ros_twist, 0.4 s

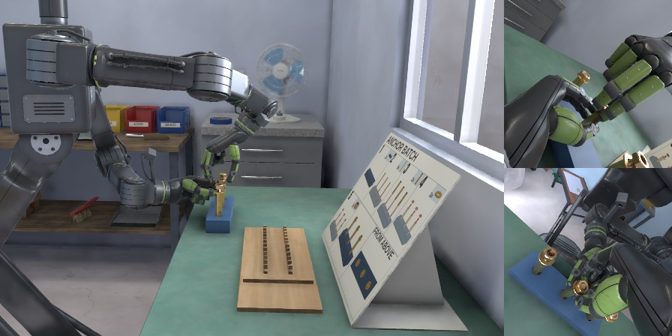R 419 -57 116, -3 0 -100, -100 6 3, 31, tips 15 24 125, 23 70 126, 7 70 125, -10 41 62, -22 39 57. L 413 -53 79, 89 -43 -14, -44 -90 0, 11, tips 14 -32 125, 23 -59 125, 6 -58 125, -10 -43 56, -22 -42 51. Base. Camera 186 -1312 441, 24 94 -23, 97 -24 2

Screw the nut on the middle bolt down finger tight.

right_twist: {linear: {x: -0.001, y: 0.004, z: 0.000}, angular: {x: 0.04, y: 0.02, z: 1.95}}
right_gripper: {position: 0.030}
right_thumb: {thumb_x: 0.000, thumb_y: 0.000, thumb_z: 0.000}
right_index: {index_x: 0.000, index_y: 0.000, index_z: 0.000}
right_middle: {middle_x: 0.000, middle_y: 0.000, middle_z: 0.000}
right_ring: {ring_x: 0.000, ring_y: 0.000, ring_z: 0.006}
right_little: {little_x: 0.002, little_y: -0.001, little_z: 0.006}
left_twist: {linear: {x: 0.000, y: 0.000, z: 0.000}, angular: {x: 0.00, y: 0.00, z: 0.00}}
left_gripper: {position: 0.000}
left_thumb: {thumb_x: 0.000, thumb_y: 0.000, thumb_z: 0.000}
left_index: {index_x: 0.000, index_y: 0.000, index_z: 0.000}
left_middle: {middle_x: 0.000, middle_y: 0.000, middle_z: 0.000}
left_ring: {ring_x: 0.000, ring_y: 0.000, ring_z: 0.000}
left_little: {little_x: 0.000, little_y: 0.000, little_z: 0.000}
cmd_vel: {linear: {x: 0.000, y: 0.000}, angular: {z: 0.000}}
